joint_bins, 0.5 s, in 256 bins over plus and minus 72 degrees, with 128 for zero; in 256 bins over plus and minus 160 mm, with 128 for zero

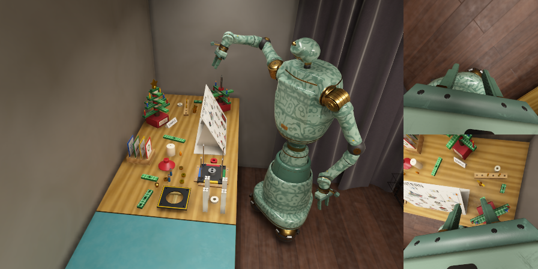R joints 70 119 -51 107 -102 88 -19, 319 -603 1182, 44 -9 -89, -21 -98 0, 46. L joints -21 27 -38 65 6 -44 -27, 24 339 496, -5 19 -98, 100 2 -5, 54. Torso joints 353. Base. Camera 1343 1127 1954, -39 -73 -56, -88 47 0

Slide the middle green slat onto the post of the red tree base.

121 120 120 137 110 120 174 106 128 128 128 128 128 128 128 125 128 128 128 128
